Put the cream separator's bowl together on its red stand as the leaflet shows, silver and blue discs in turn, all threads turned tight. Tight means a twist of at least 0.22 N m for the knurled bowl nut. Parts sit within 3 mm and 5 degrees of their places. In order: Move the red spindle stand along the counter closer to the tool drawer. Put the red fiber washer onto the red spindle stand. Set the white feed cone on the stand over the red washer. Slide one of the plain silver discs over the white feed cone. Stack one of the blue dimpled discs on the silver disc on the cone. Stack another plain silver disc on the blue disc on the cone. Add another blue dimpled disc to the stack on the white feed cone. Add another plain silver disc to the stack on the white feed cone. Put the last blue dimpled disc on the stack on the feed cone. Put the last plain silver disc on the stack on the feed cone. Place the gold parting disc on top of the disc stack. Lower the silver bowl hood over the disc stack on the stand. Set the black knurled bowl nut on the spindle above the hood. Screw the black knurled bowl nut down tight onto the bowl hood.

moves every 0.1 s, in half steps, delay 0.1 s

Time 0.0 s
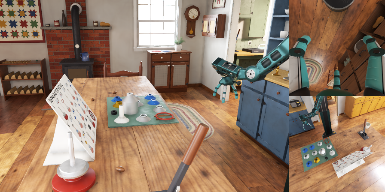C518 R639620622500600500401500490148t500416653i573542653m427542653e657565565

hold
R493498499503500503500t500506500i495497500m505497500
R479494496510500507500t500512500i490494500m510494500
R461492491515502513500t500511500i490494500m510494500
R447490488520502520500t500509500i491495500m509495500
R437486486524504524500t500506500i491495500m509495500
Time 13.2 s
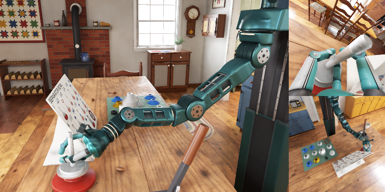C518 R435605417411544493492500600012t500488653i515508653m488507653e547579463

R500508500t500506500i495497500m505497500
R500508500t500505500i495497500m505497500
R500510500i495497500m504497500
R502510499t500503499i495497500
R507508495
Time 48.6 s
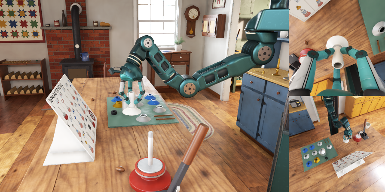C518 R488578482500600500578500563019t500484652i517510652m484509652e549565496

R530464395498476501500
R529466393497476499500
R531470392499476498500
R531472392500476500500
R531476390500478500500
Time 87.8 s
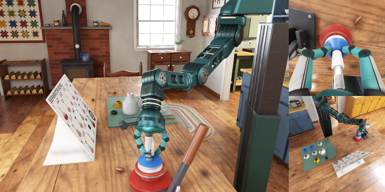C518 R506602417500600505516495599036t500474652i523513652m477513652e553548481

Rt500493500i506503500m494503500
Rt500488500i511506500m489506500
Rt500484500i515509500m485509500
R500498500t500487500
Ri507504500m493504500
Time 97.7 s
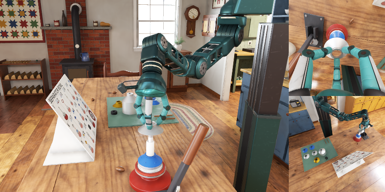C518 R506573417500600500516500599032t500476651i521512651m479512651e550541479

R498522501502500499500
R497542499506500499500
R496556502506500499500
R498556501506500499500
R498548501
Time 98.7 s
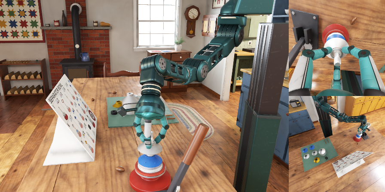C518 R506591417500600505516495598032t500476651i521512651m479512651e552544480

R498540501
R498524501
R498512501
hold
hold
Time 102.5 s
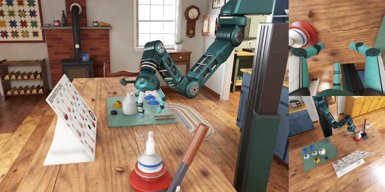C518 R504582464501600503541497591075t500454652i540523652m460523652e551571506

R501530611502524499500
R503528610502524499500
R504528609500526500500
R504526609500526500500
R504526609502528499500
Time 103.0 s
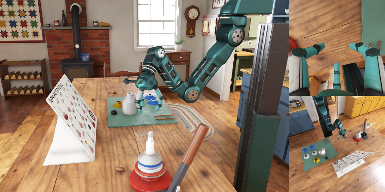C518 R504590493501600502560498580075t500454652i540523652m460523652e557582523

R505524611502528499500
R507522610500530500500
R509520610500530500500
R509520610502532499500
R510518612503532501500
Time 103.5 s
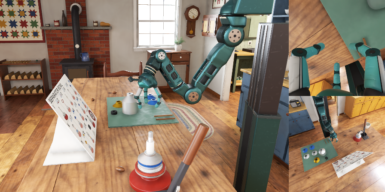C518 R506597525502600501580498559075t500454652i540523652m460523652e564588537

R512516611501534502500
R513516610500534500500
R514514612500532500500
R514514612503532501500
R516514611503534501500
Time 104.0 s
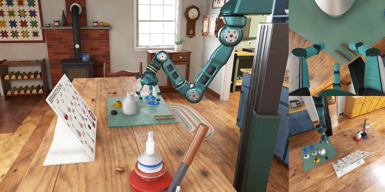C518 R509601555501600500594499533075t500454652i540523652m460523652e570590548

R517514608502532499500
R516514611500532500500
R516514611500530500500
R515516609503530501500
R515520609503528501500
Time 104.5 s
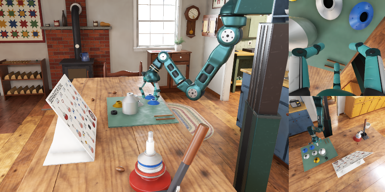C518 R514605584501600499600499504075t500454652i540523652m460523652e573590559

R515524603503526501500
R514526592503522501500
R511528569501518502500
R508528547501512502500
R503520523
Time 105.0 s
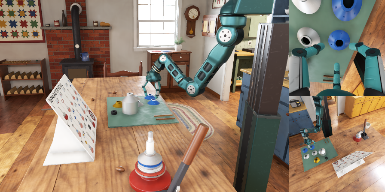C518 R517611609500600499598500482075t500454652i540523652m460523652e575588567

hold
hold
hold
hold
hold
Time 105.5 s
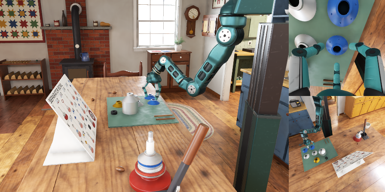C518 R518614612500600500598500480075t500454652i540523652m460523652e576588568

hold
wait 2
R500518500t500506500i495497500m505497500
R502534499t500511500i490494500m509495500
R502534499t500512500i490494500m510494500
R500522500502500499500t500512500i490494500m510494500
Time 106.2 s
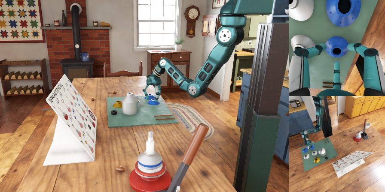C518 R518618612500600500598500480062t500461653i534520652m466520652e577589567

R500512500t500512500i490494500m510494500
Rt500511500i490494500m510494500
Rt500503499i496498499m503498499
Rt500505498i493496497m507496497
Ri493496497m507496497
hold
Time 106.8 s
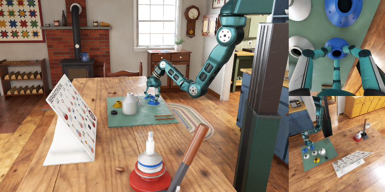C518 R518620612500600501598500480035t500475652i522513652m477513651e578589566

R498500496
R496486486500498500500
R495472469500492500500
R491462440500486500500t500504498i495497498
R489462415500480500500t500505498i494496498m506497498
R485466397500476500500t500506498i493496497m507496498
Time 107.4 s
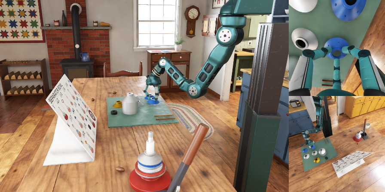C518 R517615605500600501599500485033t500475652i521512652m478513651e577590564

R485470391497472499500t500506498i492495497m508495497
R484474389497470499500t500507497i491495496m509495496
R481476388498468501500t500508497i490494495m510494495
R482480385500468500500
R482480385499468498500
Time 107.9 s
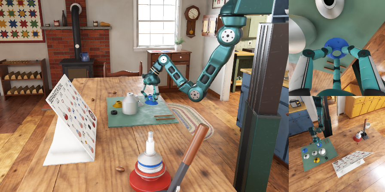C518 R513608580500600501600500507032t500476651i521512651m479512651e575592555

R485480386497466499500i491495496
R483480387497466499500
R485480386498466501500
R487478386498466501500
R488476387498466501500
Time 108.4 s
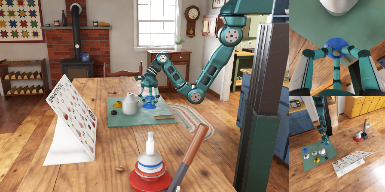C518 R508602547500600501592499540031t500476651i521512651m479512651e571591545

R488474387497466499500
R489474387499468498500
R491474386500468500500
R492472388498470501500
R492470388498470501500
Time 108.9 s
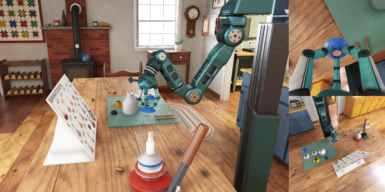C518 R506596517500600501575499566031t500476651i521512651m479512651e563587533

R495468389497472499500
R497468388497472499500
R497466390498474501500
R499464389498474501500
R500464391498476501500
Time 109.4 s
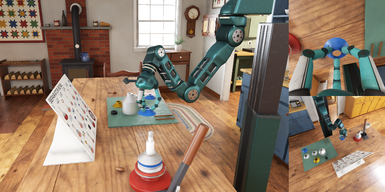C518 R504588487501600501556499583031t500476651i521512651m479512651e555579518

R502464390498476501500
R502462390500478500500
R502460390498480501500
R502462390498480501500
R504466389498482501500
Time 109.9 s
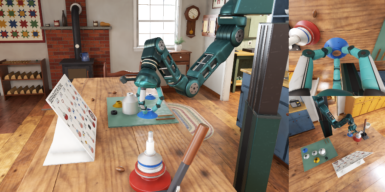C518 R504578458501600501538499593031t500476651i521512651m479512651e550566501

R503468387498482501500
R504472389498482501500
R503480392498484501500
R502492401498486501500
R500510426498490501500
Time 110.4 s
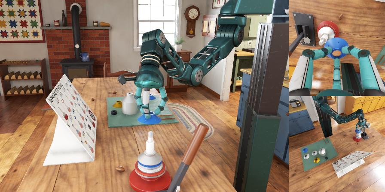C518 R505571432501600501523499597031t500476651i521512651m479512651e549548484

R500522454498494501500
R499520478
hold
hold
R499500503498500501500
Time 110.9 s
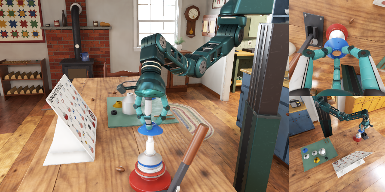C518 R506573417501600501517499599031t500476651i521512651m479512651e550540479

hold
hold
R500518500503500501500
R500538500506500499500
R500552500507500497500
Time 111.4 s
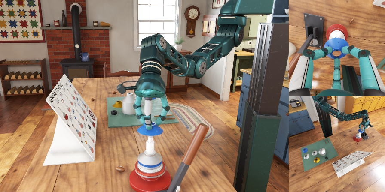C518 R506574417500600500517500599031t500476651i521512651m479512651e550541479

R500554500507500497500
R501546502505500498500
R500534500
R500528500t500507498
R501530502
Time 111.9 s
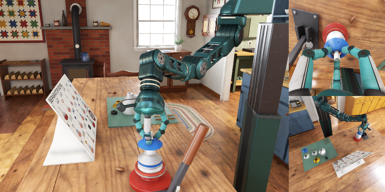C518 R506587417503600506516493598031t500476651i521512651m479512651e551541479

R500534500501500502500
R500538500
R500534500
R500524500
R500512500
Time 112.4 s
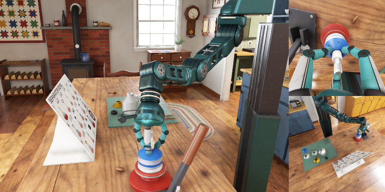C518 R506596417502600507516493598031t500476652i521512651m479512651e552544479

hold
hold
Rt500505498i493496497m508496497
Rt500502499i498499499m503498499
Rt500499500i501500500m499500500
Rt500499500i501501500m499501500
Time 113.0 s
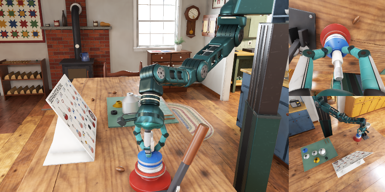C518 R506598417502600507517493598033t500475652i521512651m478512651e552544480

Rt500498500i502501500m498501500
Rt500498500i502501500m498501500
Rt500493500i505503500m495503500
Rt500488500i510506500m490506500
Rt500484501i514508501m486508501
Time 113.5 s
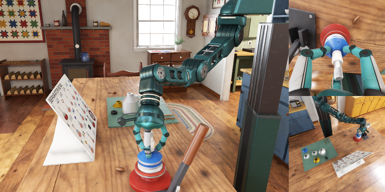C518 R506597417502600507517493598043t500470652i525515652m474515652e552544480

Rt500486501i513507501m488507501
Rt500492500
Rm496502500
Ri502501500
Rt500499500
hold
R500498500
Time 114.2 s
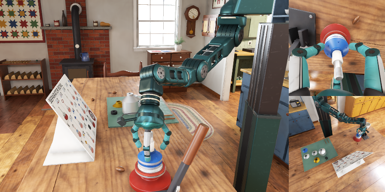C518 R506597417502600507517493598075t500454652i540523652m460523653e552544480

R500494500
R501476502
R500456504
R492440521499504498500
R484436542499508498500
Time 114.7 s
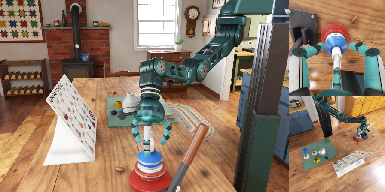C518 R506591418502600506517493598075t500454653i540523652m460523653e552544479

R473448573500514500500
R464464597500518500500
R458474608500520500500
R456476609500522500500
R456478609500522500500
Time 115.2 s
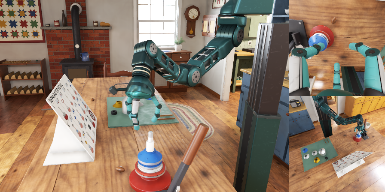C518 R497580439502600505531495595075t500454653i540523652m460523653e547551489

R456480609502522499500
R458484608502522499500
R459482610500524500500
R463484610500524500500
R466488611500524500500
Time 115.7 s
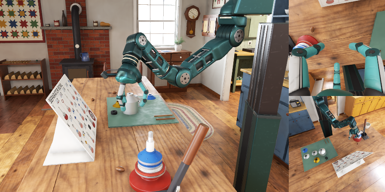C518 R486575468503600503550496587075t500454653i540523652m460523653e540556504

R471492613500524500500
R476494613500526500500
R479498616500526500500
R483502616500526500500
R487504615501526502500
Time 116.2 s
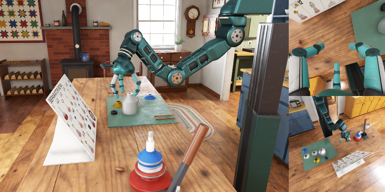C518 R479573498503600502568497573075t500454653i540523652m460523653e536560520

R493508614503524501500
R499512616502524499500
R501514616500526500500
R505516616500528500500
R509518616501526502500
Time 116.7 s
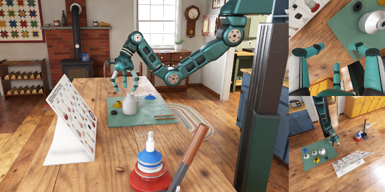C518 R478576526503600501582497557075t500454653i540523652m460523653e537565537

R513522614501526502500
R517524613501526502500
R519528612500526500500
R520530611500526500500
R520534611500526500500
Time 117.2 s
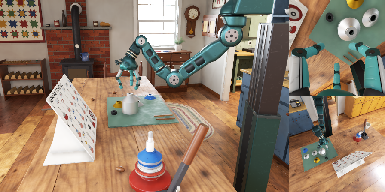C518 R482582559502600500594498533075t500454653i540523652m460523653e543570552

R520536609503526501500
R521540607503526501500
R521544602501524502500
R520554600501524502500
R518562595501522502500
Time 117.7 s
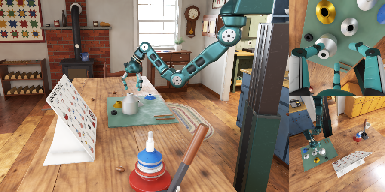C518 R488593587501600499599499511075t500454653i540523652m460523653e551574564

R517572582501518502500
R513576564501514502500
R506570539503510501500
R504556518
R502532504
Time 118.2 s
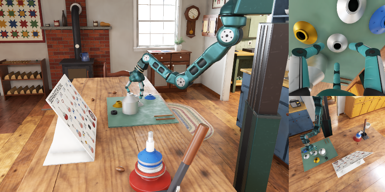C518 R491611604500600499600500497075t500454653i540523652m460523653e559578570

R500510500501500502500
hold
hold
hold
hold
hold
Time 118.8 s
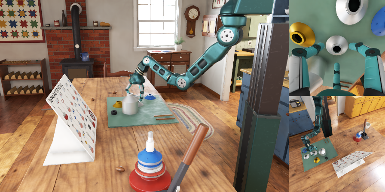C518 R491614604500600500600500497075t500454653i540523652m460523653e560579569

R499518498t500506500i495497500m505497500
R500534500t500511500i490494500m510494500
R502534499t500512500i490494500m510494500
R500522500502500499500t500512500i489494500m511494500
R500512500t500512500i489494500m511494500
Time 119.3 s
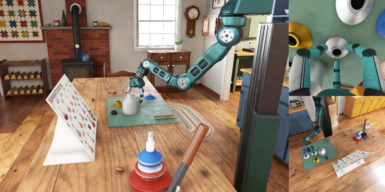C518 R491619604500600500600500497057t500463653i532518653m468519653e561580569

Rt500506500i495497500m505497500
Rt500505499i494497498m506497498
Rt500506498i492496497m507496497
Rt500506498m507496497
hold
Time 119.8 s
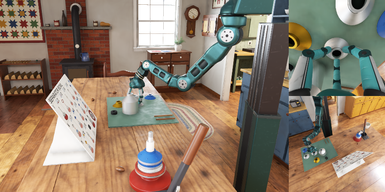C518 R491620604500600501600500497034t500475652i522513652m478513651e561580568

R500498500
R499482498
R499458498i494497498m506497498
R498428495t500505498i493496497m507496498
R497410488500498500500t500506498i492495497
R494398476500494500500t500507498m508495497
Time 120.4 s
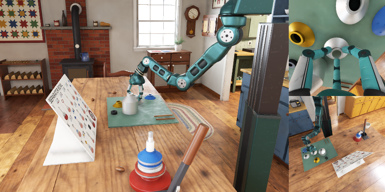C518 R491614604500600500600500497033t500475652i522512652m479512651e560579569

R494396466500492500500t500507497i490494496m509495496
R490398452499488498500t500508496i489494495m511494495
R488408438499486498500
R485420421499482498500t500508497
R482434410498480501500
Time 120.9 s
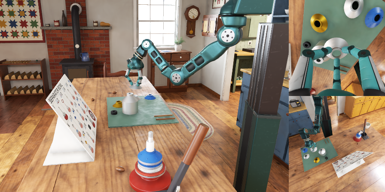C518 R489588595500600501600500504032t500476651i521512652m479512652e550571569

R481452401498476501500
R480466395499476498500
R478478390499474498500
R478490390500474500500
R480500389500474500500
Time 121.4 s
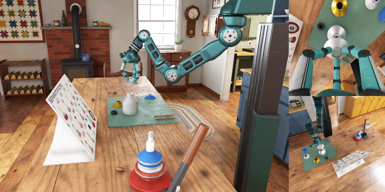C518 R484574567500600501596500526032t500476651i521512652m479512652e542566559

R481504388499474498500
R483504387497474499500
R485504386498474501500
R488504387498474501500
R492502388500474500500
